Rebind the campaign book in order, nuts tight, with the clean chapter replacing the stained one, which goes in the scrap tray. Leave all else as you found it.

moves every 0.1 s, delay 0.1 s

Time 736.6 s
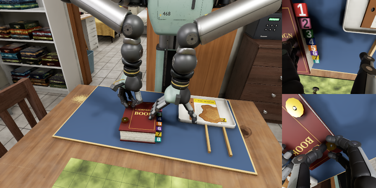C533 R493608399494600506425492566021t500486643i523502641m500524648r477502641e440502427 L534612379493600500598507480126t500585639i523417641m500417641r477417641e604506387

R498495501t500501499i500501500m500501500 L505483504r500508503
R499487502t500500499i500502501m500502500r500502500 L507468506
R499476504t500496500i500508502m500505500r500509502e499479504 L513458514i500499499m500498499r500499499
R499467507t500489502i500519505m500507499r500519505e499468507 L522455524i500493496m500494497r500494497e517462505
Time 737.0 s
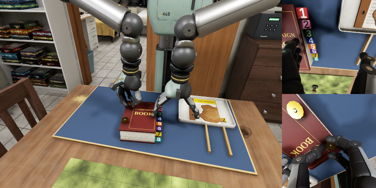C533 R492605399494600506426491566024t500484642i523502640m500526648r477502640e440500428 L536604380498600500598502480126t500585639i523426646m500424645r477424645e604501387

R496463517t500485502i500523505m500508499r500523505e493467514 L526458528i500492496m500493497r500493497e521459508
R490464529t500484502i500523504m500509499r500522504e486467523 L526462527e523468509
R486469534t500484501i500519502m500510499r500518502e482474527 L520471521i500497499
R486473534t500485501i500516501m500510499r500516501e481483527 L513480514m500499499
